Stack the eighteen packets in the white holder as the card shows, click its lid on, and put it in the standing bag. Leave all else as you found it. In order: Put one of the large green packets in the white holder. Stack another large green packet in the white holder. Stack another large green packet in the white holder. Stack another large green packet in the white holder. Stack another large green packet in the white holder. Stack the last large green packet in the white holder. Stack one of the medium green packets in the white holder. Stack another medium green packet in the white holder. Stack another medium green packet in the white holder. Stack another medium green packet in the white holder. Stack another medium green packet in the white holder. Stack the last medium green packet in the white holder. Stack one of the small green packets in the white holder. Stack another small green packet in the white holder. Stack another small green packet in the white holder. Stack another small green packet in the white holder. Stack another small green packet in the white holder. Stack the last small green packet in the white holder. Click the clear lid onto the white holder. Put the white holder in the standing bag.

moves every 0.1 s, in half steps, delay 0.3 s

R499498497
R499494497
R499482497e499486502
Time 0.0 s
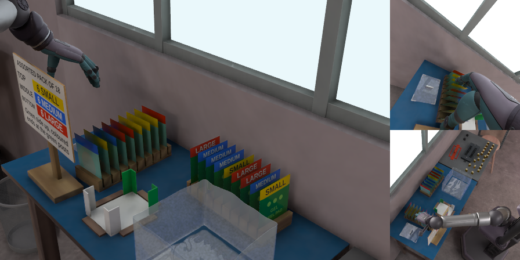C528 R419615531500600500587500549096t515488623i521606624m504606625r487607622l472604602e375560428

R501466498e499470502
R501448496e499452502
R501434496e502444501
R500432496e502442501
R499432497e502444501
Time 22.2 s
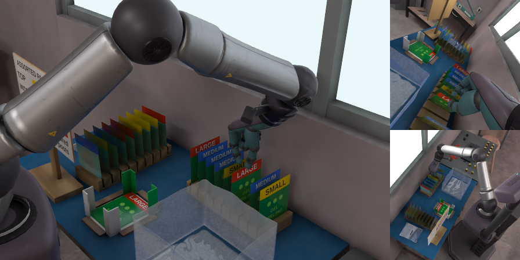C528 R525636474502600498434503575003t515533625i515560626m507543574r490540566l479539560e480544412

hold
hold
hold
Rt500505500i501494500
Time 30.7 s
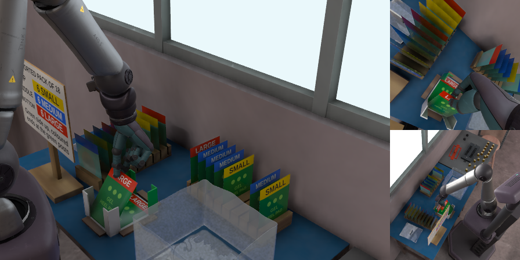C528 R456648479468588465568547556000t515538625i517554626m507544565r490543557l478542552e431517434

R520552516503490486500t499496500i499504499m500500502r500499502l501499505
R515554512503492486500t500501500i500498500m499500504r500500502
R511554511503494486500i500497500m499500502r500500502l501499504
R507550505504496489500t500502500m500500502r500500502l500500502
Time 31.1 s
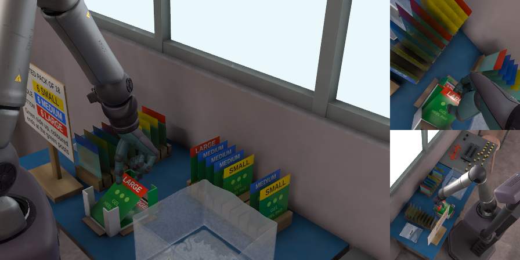C528 R459655482476590464568542559018t515524624i515571625m507544570r490541561l478540554e432520442

R506544502506498490500m500500502r500500502l500500502
R507526505505498493500r500500502
R510512508r500500502
R514504509503500497500
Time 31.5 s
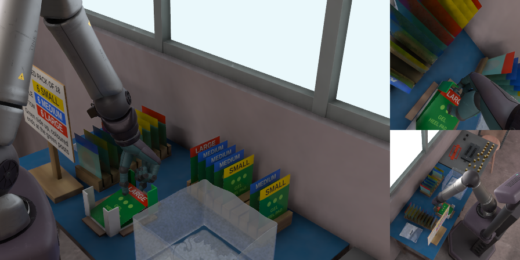C528 R461664484483592464569537562015t515525624i515568625m506543572r490541563l479539559e430525452

R512498509504500495500
R509486505
R507470505503496497500
R511450504504488501500
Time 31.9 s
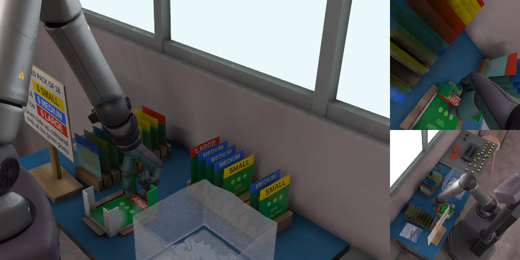C528 R463666486486593466569534563015t515526625i515568625m506543574r490541565l479539560e428528457

R519436505506476502500
R529434507507464505500
R537442510509456504500
R542450514511452504500
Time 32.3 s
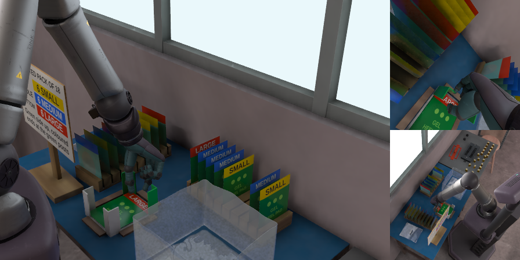C528 R465662487488594467568532566015t515526625i515568625m506543574r490541565l479539560e428526455

R544454515511450504500
R544456515510450506500
R544456513510448506500
R544458513512448507500
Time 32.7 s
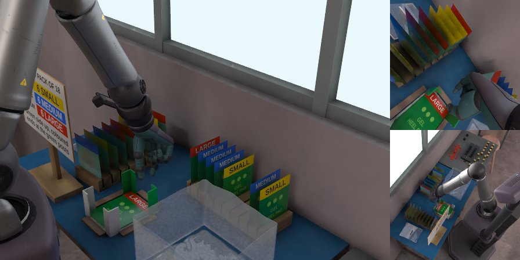C528 R470653489493595469550530581015t515526625i515568625m506543574r490541565l479539560e439521440

R544458513513448505500
R544460513513450505500
R544462513513450505500
R544464513513448505500
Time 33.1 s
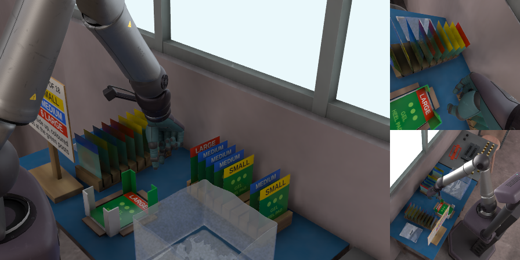C528 R477647492498596473524527593015t515526625i515568625m506543574r490541565l479539560e452523426

R544466513513448505500
R544468513513448505500
R543470512512450507500
R544472513512450507500
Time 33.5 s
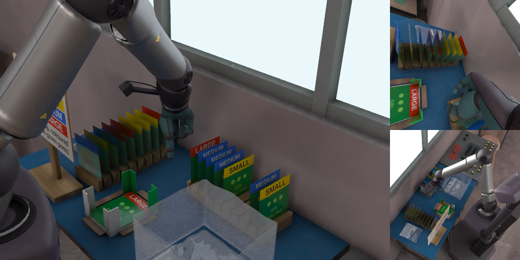C528 R485641495502598479496521598015t515526625i515568625m506543574r490541565l479539560e465529413

R543474512510450506500
R544476513511448504500
R543476512511448504500
R541478511511452504500
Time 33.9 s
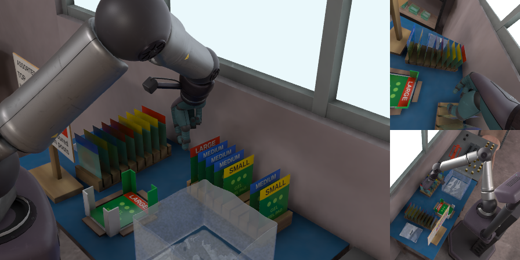C528 R492636497504599487469514594015t515526625i515568625m506543574r490541565l479539560e477540405

R537484510509456505500
R527500508507468505500
R518516505503480503500
R507518503502490501500
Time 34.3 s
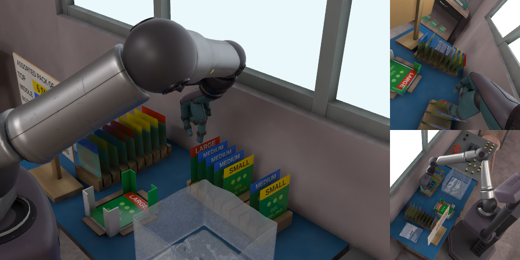C528 R499633500504600494444508583015t515526625i515568625m506543574r490541565l479539560e485550403

hold
hold
hold
hold
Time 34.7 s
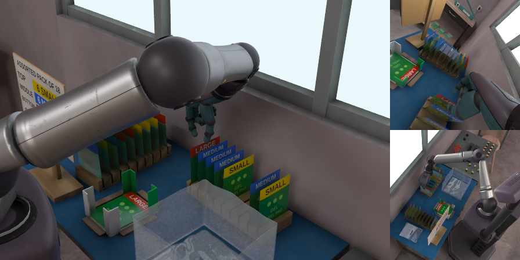C528 R502635501503600496435505575015t515526625i515568625m506543574r490541565l479539560e489557405

hold
R500504496502500501500t500505500i500494500
R500512496i501489500
R502520494t500505500i500495500
R501526496502500501500t500505500i500495500
R501526496t500505500
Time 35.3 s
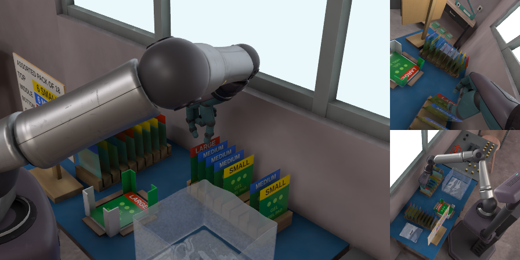C528 R502635501503600497434505575011t515528625i515565626m506543574r490541565l479539560e489558406

R500522496t500501500i500499500
R500514496t500505498i501494498m500500499l500500499
R499508497t500502500i500499500m500501500l501500500
hold
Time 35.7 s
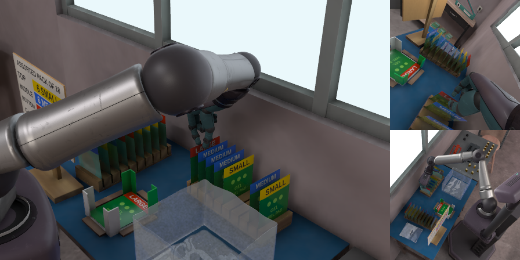C528 R502639500502600497434504575002t515534625i516559626m506543574r490541565l479539560e491560405

Rm500500501
hold
hold
hold
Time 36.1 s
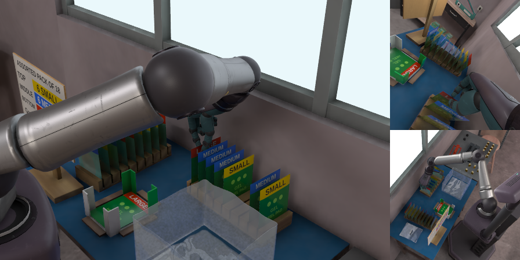C528 R502641500502600497434504575000t515536625i516558626m506544574r490541565l479539560e491561405

hold
hold
R498498499
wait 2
Rt500506500i501494500
hold
Rt500506500i501494500
Rt500503498i500495498m500500499
Rt501507497i502491497m500500497r500500498l500500498
Rt501509496i501493497r500500497
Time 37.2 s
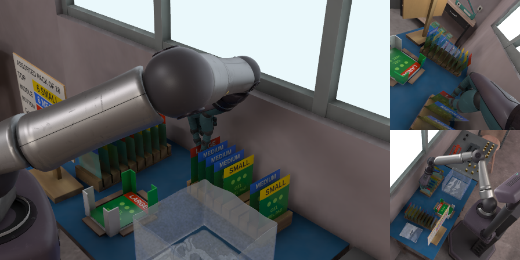C528 R502641500502600497434503575000t515539625i516555627m506543575r490541565l479539560e491561405

Rt501509497i501496498m500500497l500500497
Rm500500497r500500497
R498492499m500500497r500500497l500500498
R498480499i500497498m500500497l500500498
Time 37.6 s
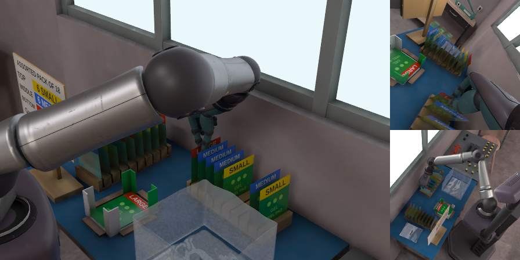C528 R502641500502600497434503575000t515537625i517551625m506544572r490541563l479539558e491561405

R498456499m500500497r500500497l500501498e493486497
R496428500e487474495
R491406501498504499500t501510497m500500497r500501498l500501498e476458495
R481392499494512500500e465442495
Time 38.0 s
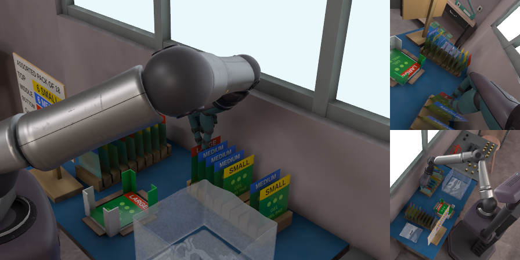C528 R502639500502600497434503575000t515537625i517551625m506544568r490541560l479539555e491560405

R469402497489524502500e456432496
R459426495486534503500m500501499r499501499l500501499e449426498
R452452492481542504500e444426500
R448468491480546503500
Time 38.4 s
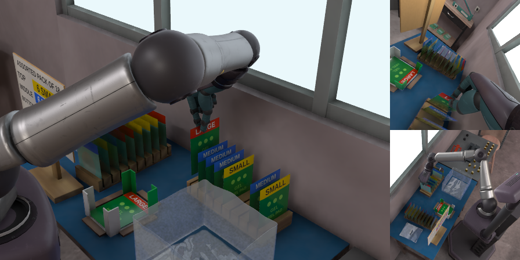C528 R501625500502600496437505578000t515537625i517551625m506544565r490541558l478541553e488554404

R446476490480548503500
R446478490480548503500
R447484488480550503500
R446488490480548503500
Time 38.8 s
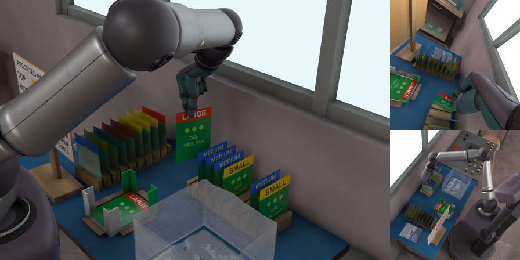C528 R493617499499599486456512589000t515537625i517551625m506545564r490542557l478542552e479543404

R447494488480548503500
R446498490480548501500
R447504488480548503500
R449510489480548501500
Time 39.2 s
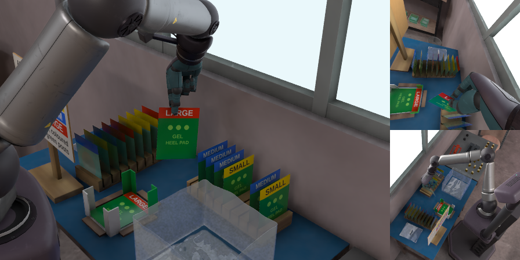C528 R485615497492597476480522595000t515537625i517551625m506545564r490542557l478542552e469532406

R449516489480548503500
R449522489480550503500
R447526488480550503500
R447532486478550502500
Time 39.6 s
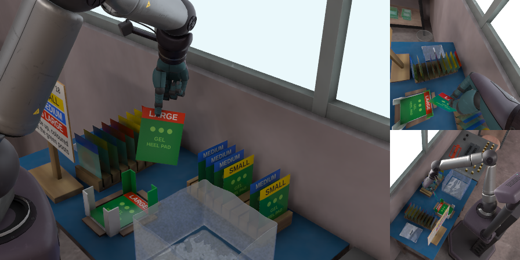C528 R476615496483593469505533594000t515537625i517551625m506545564r490542557l478542552e458525409

R447534486478548500500t502510497i500498499
R449538487480548501500
R451544488480546501500
R456558487482542502500
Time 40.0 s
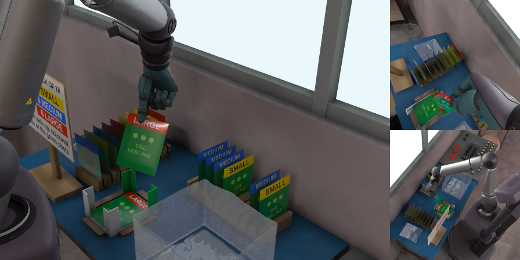C528 R467620494472589464529544585000t515537625i517551625m506545564r490542557l478542552e450520414

R466562489487532501500
R478558491491520501500
R487544495496510500500
hold
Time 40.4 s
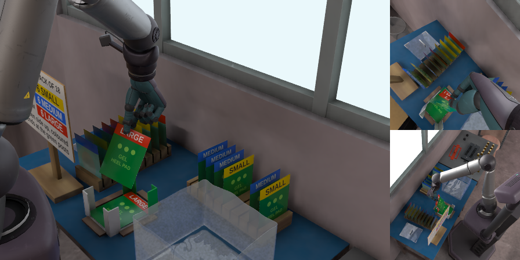C528 R460627492462585463548552571000t515537625i517551625m506545564r490542557l478542552e446519420

hold
R499502497
hold
hold
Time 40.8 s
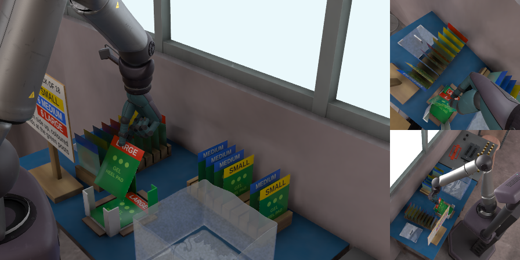C528 R457634492460583463552555566000t515537625i517551625m506545564r490542557l478542552e449521424

hold
R507504492499500504500
R517512483498498506500e528512494
R525526469
R527536457
R518538458499500502500
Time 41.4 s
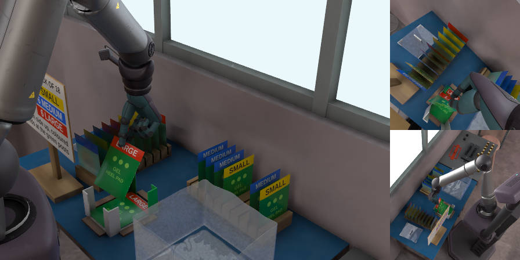C528 R458635492459583462552555566000t515537625i517551625m506545564r490542557l478542552e449521424

R505532465
R493522474
R486512480
R479504483
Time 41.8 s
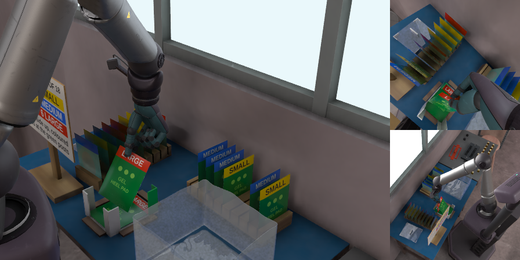C528 R462639487458582461550557566000t515537625i517551625m506545564r490542557l478542552e453523423

R475500486
R475500486500502500500
R478502485497506497500
R482504485494514493500
